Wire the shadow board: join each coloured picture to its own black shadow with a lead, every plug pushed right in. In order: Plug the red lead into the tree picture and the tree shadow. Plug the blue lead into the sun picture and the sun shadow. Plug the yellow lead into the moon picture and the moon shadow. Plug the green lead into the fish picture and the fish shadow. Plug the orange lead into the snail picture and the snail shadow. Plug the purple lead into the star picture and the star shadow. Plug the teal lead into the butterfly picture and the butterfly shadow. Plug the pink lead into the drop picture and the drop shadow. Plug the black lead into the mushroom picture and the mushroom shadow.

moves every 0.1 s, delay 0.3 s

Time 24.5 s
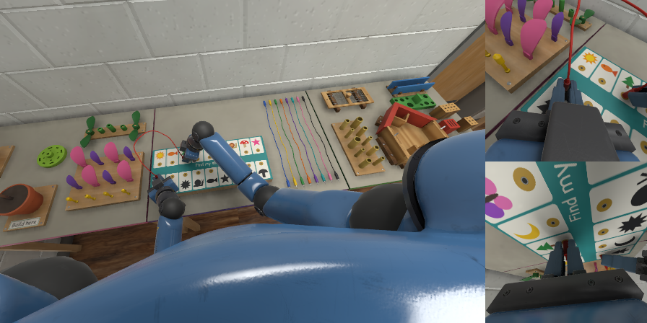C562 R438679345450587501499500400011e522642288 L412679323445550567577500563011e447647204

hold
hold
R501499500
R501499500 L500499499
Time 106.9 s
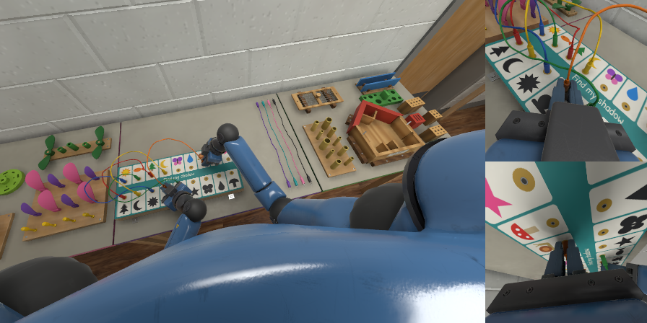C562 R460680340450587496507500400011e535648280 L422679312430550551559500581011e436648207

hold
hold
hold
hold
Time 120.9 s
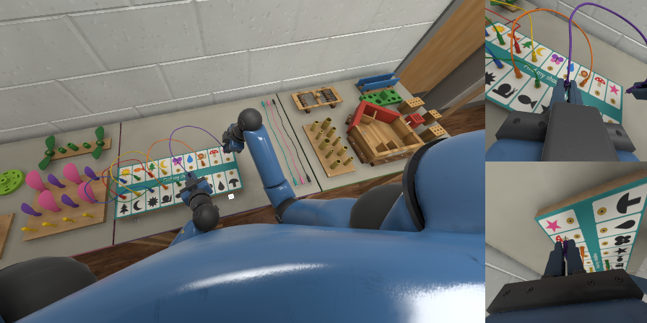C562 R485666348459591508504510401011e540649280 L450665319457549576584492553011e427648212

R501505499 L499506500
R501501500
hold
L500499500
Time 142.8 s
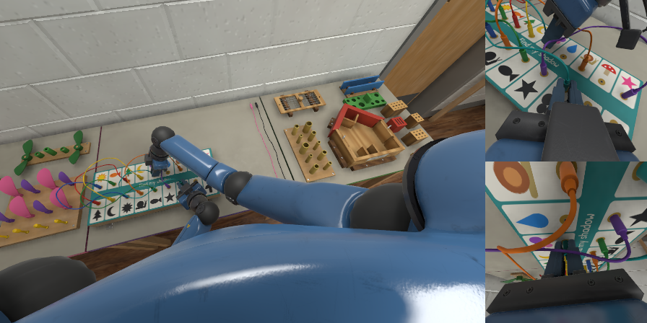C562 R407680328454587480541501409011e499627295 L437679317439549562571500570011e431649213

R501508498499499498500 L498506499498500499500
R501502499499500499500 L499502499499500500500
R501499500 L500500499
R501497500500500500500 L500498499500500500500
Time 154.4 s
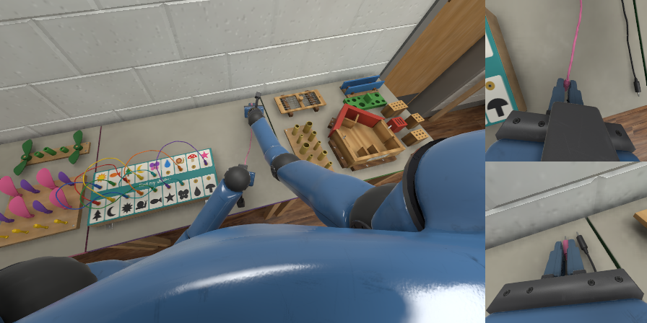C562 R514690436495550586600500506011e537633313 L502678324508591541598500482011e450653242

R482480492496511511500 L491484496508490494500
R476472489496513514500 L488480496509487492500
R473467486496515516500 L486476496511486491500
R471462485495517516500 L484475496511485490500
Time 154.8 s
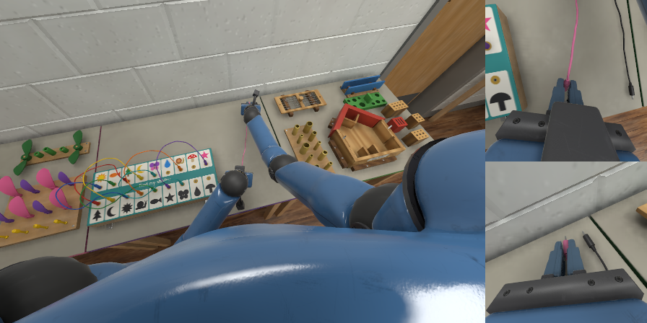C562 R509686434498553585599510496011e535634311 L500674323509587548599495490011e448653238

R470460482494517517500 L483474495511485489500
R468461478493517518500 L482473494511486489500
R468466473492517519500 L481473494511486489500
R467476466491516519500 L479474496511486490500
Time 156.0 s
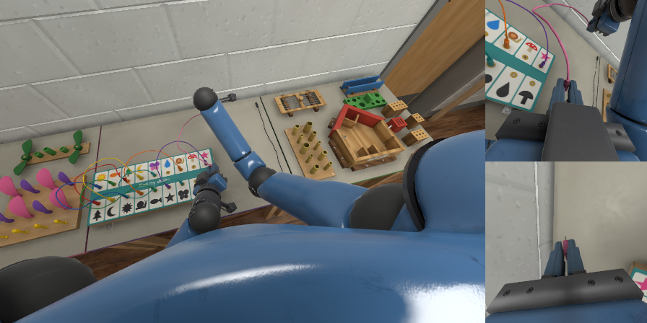C562 R468653391494581558541555427011e518635300 L474647320492553585581454536011e429649218

R469484445490502516500 L473515496501492511500
R468486445490500516500 L478520498499494513500
R466489445490499516500 L483523500497495513500
R463495446489497514500 L489524502495498512500
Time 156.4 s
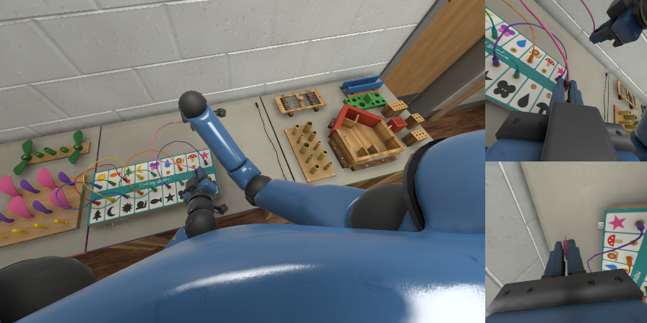C562 R454645368478587545522549416011e515637295 L461650318476547585580459545011e424647212

R461504449486496511500 L492525503493500511500
R462521457483494508500 L494523504492501510500
R465537467481493506500 L495521504492501508500
R473546479481494505500 L497518503493500506500
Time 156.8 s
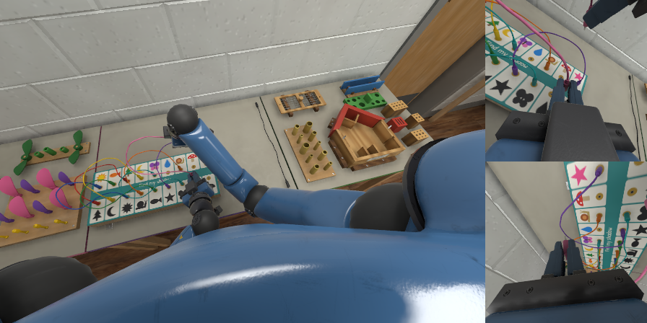C562 R441642346461586533514541410011e514639287 L454659318464545582583475550011e424646211

R482548490483495503500 L499513502495498505500
R490543498486496501500 L499510502496497504500
R494535503490497500500 L499507502497497503500
R497525504494497500500 L499505502498497502500
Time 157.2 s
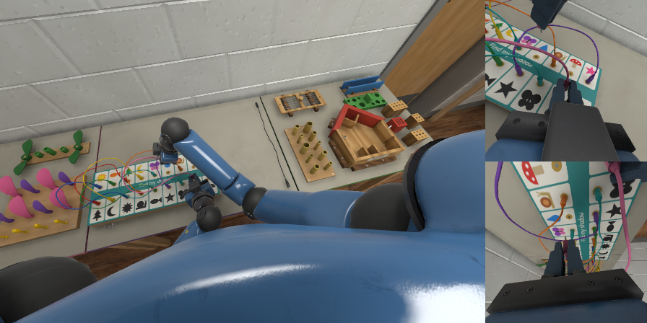C562 R425658330451587502519514403011e513639286 L452669319457549576585493552011e427648212

R499516504 L499503501499498502500
R500507503499499500500
hold
R501500500
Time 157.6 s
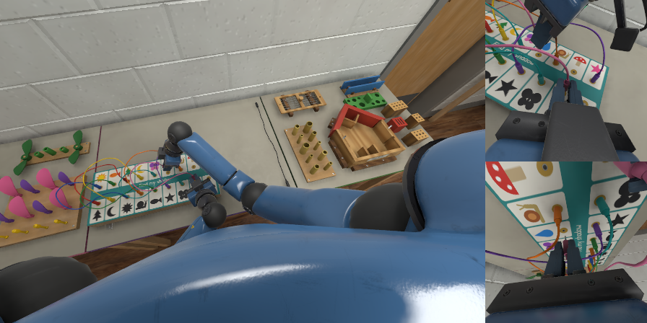C562 R423671330451587489524501403011e512638289 L452672320452550572583499556011e430649216

hold
R500500500
hold
hold
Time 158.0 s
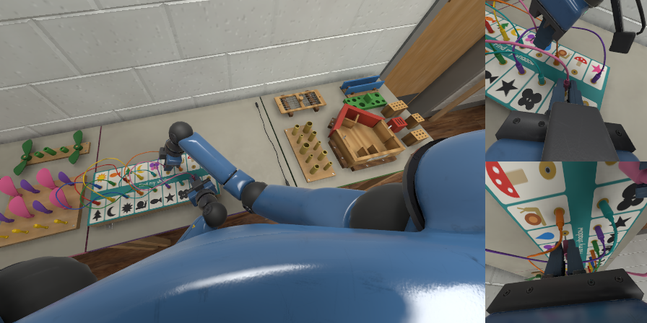C562 R423673331451586487525500403011e512638290 L452673320451550572583500556011e430649216

hold
hold
hold
R499503500 L500503500
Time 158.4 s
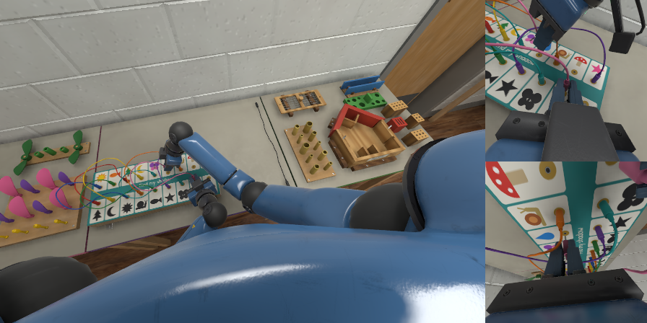C562 R423673331451586487525500403011e512638289 L452673320451550572583500556011e430649216

R499506499 L500506500
R498505499 L500505500
R497502499
R497500499
R498500500
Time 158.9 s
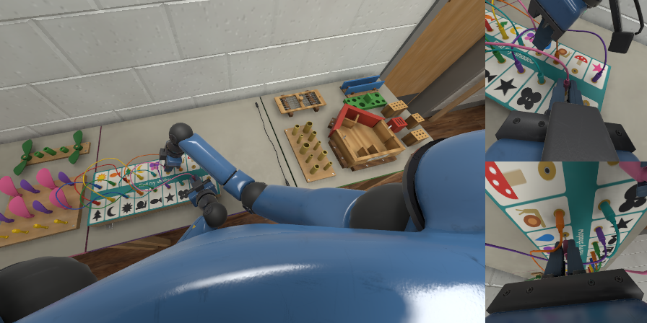C562 R422675331451586487525500403011e512638289 L452674320451550572583500556011e430649216

R499502500 L500502500
R500504500 L500505500
R500507499 L500507500499500500500
R500508499500500499500 L500507500
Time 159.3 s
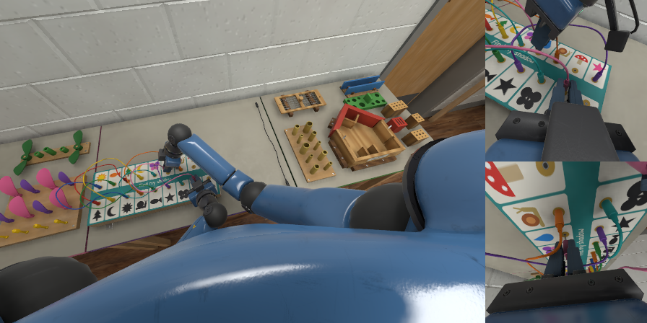C562 R421675331451587487525500403011e512637289 L452675320451550572583500556011e430649216

R500506499 L500505500
L500504500499500499500
hold
hold
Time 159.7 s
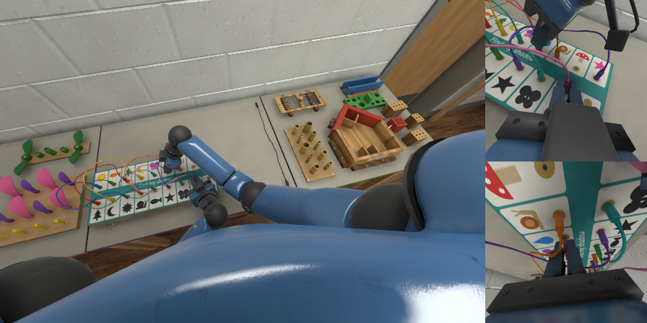C562 R421677331452587488525500403011e511637290 L451677321451549572583500556011e430649216

hold
hold
hold
hold
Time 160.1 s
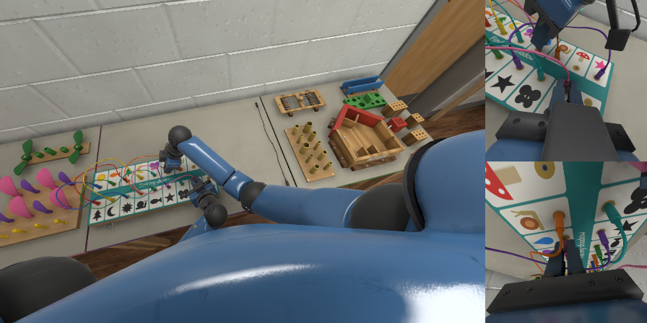C562 R421677331452587488525500403011e511637289 L451677320451550572583500556011e430649216

hold
hold
R501506499 L499505500
R502510499500500499500 L499508500
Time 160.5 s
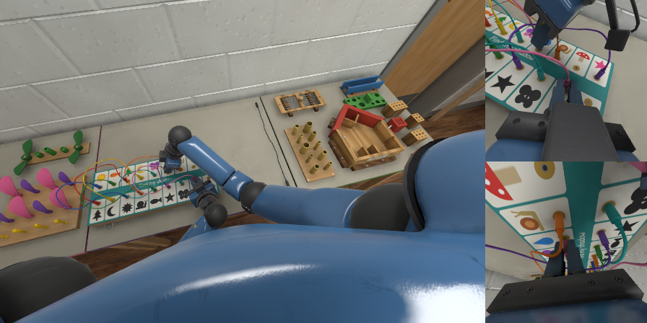C562 R421678331452587488525500403011e511637289 L451677320451550571583500556011e430649216

R502512499500500498500 L499510500498500499500
R502515498499500497500 L498512501497500499500
R502517498 L498513501496500499500
R502518498 L498514501
R502517498
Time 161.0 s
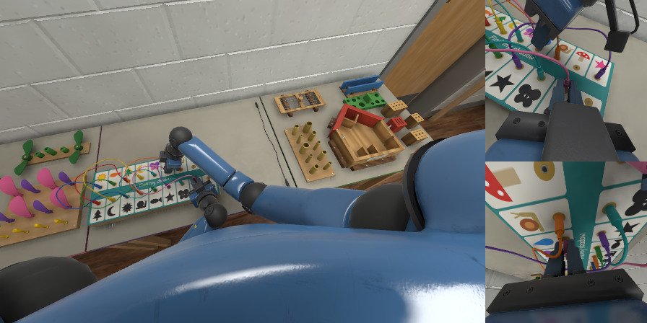C562 R421678332451586489525501403011e511638290 L451678321451549572583500556011e429649217

hold
hold
R502516498499500495500
hold
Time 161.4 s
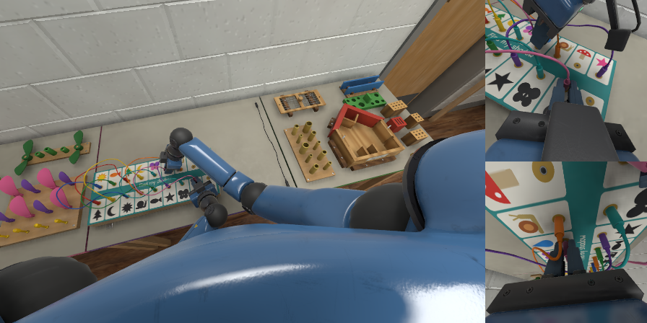C562 R420679332450586488525501403012e511638290 L451680321451550571583500556011e430649217

R503515498
R503513498
R504513499
hold
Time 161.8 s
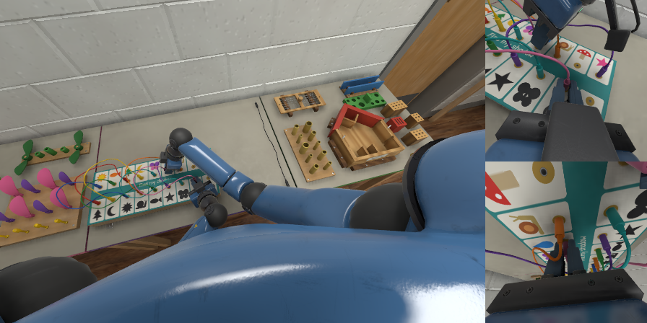C562 R420680332451587489524501403011e511638290 L451680321451550571583500556011e430649217

R505513499
hold
hold
hold
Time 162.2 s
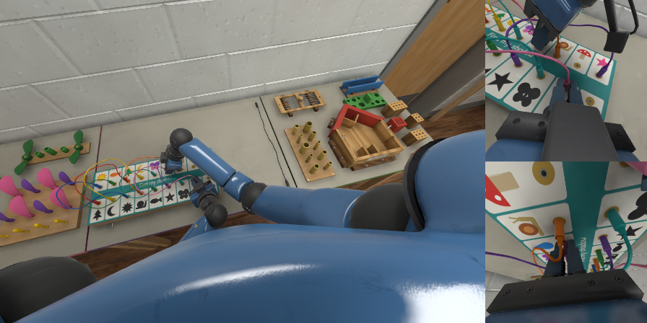C562 R421680332451587489524501403011e512638290 L451680321451550571583500556011e430649217

hold
R503508499499500498500 L499505500498500499500
R502503500499500499500 L500502500500500500500
R502500500499500499500 L500500500
R502498501 L501498500500500500500
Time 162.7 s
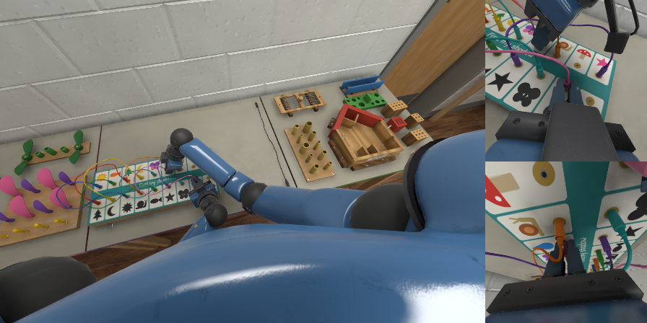C562 R421680332451587489524501403011e512638290 L451680321451550571583500556011e430649217

R502497501500500500500
hold
hold
R501499499 L501499499500500500500
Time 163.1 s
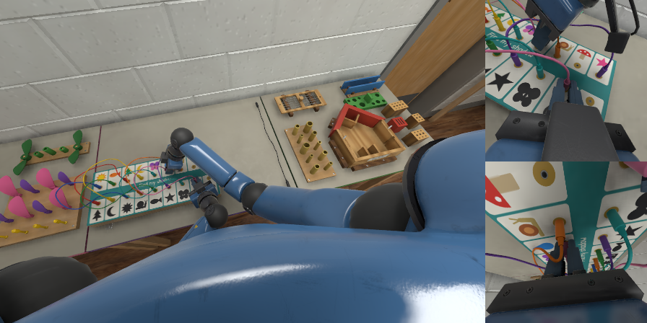C562 R422680331451586488525500403011e513638288 L452679320451550571583500556011e430649216

hold
hold
R501499500
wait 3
R500499499
R500499499500500500512 L500499499500500500512
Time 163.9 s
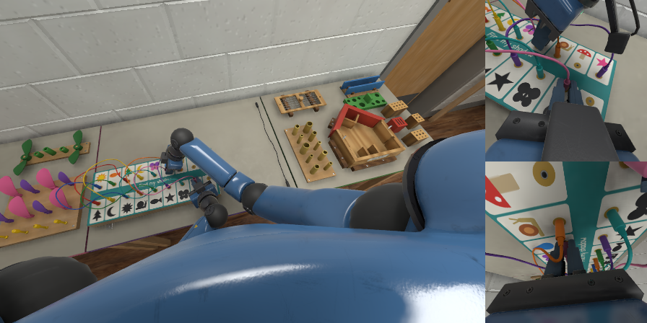C562 R422680331451586488524500403011e513638288 L452680320451551571582500557011e430649216

hold
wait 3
L500501500
R501499501 L501500500
R505491502 L503494496501500500500
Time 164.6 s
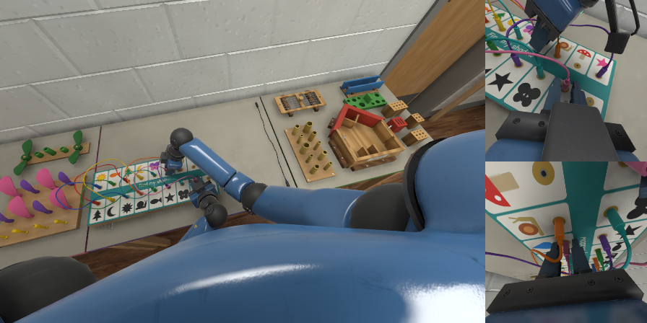C562 R421680331451586488524500403023e512638289 L451679320451551571582500557022e430649216

R508481503 L506488492
R511473503 L508485488
R513469505 L509483488500501500500
R517470514502498498500 L510479496499504499500
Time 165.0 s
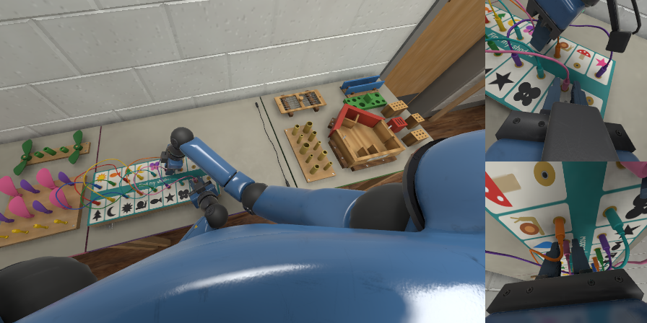C562 R422678331451586488525500403023e513638289 L452678319451550572583500556023e430649216

R521473526505496497500 L510478506497506498500
R528476536506495496500 L511480511497507498500
R534478542506495495500 L514482514497507499500
R538481547507496494500 L518486516497507501500
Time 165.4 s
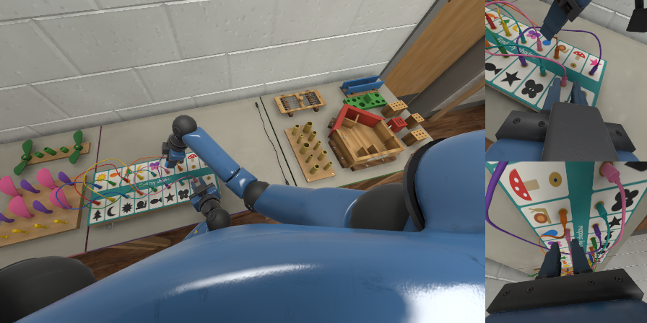C562 R427667333451587488525501403023e514638291 L455672316453550572584499555023e427649217

R540485550508496493500 L521490517498506501500
R541490552508495492500 L523496518497505502500
R541495553508494492500 L524501519496504502500
R542500553508494492500 L523508517494502502500
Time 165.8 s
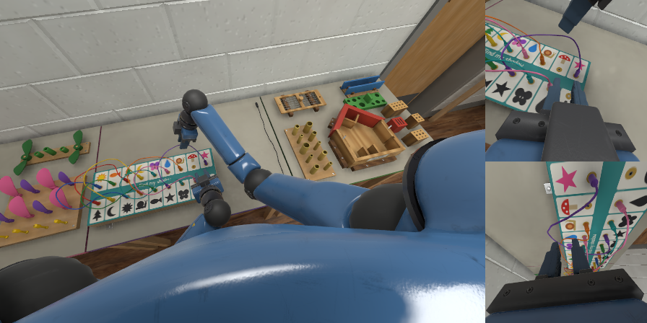C562 R440657350458590493532508406023e515634300 L461663321462555574589500546023e432650221

R543502553508494491500 L521515514492501502500
R544503552507494491500 L521520513490500502500
R544502551506493491500 L523522511488499501500
R544502550506493491500 L526524508485498500500
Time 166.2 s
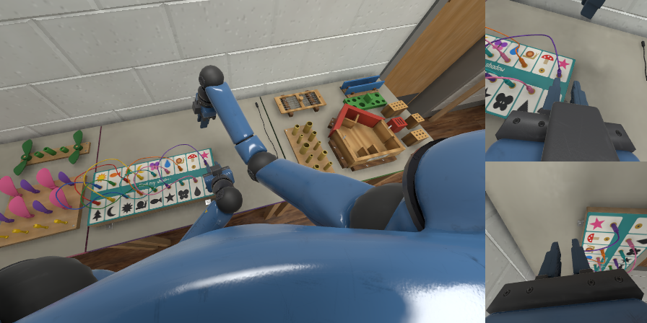C562 R459653373469595501541515410023e518627312 L471662329465558574592505540023e441653231

R545502549506492491500 L530526506483497499500
R545501547505492491500 L535525503481497497500
R545499546505491491500 L540521501479496495500
R544499543506490491500 L546516499477496493500
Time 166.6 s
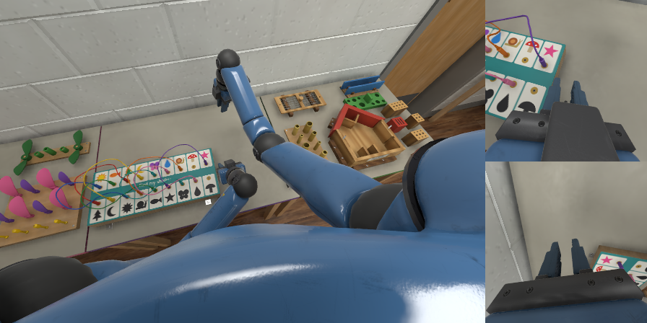C562 R478654396481598508552517416023e522618323 L481672334463568563591514539023e452652243

R544499540507490491500 L552510498476497491500
R544499537508489492500 L556505495477497489500
R543498534508489492500 L559502492478497487500
R542498531509489492500 L559500488477496485500
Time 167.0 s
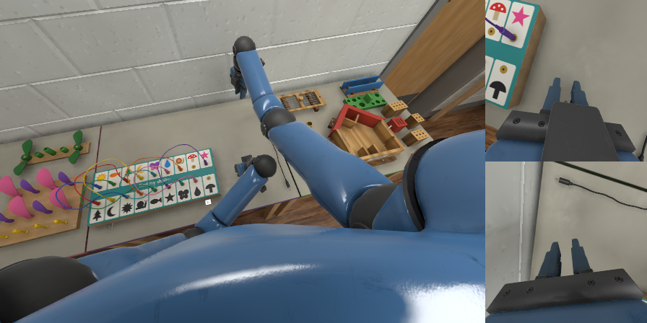C562 R501655419494599514567514427023e528604335 L501683335465588533590522538023e468647259

R540498529509489492500 L557499484478496483500
R537499525509489493500 L552499481480496482500
R533498521508490494500 L545499480482495483500
R528500516507492494500 L536500483485495484500
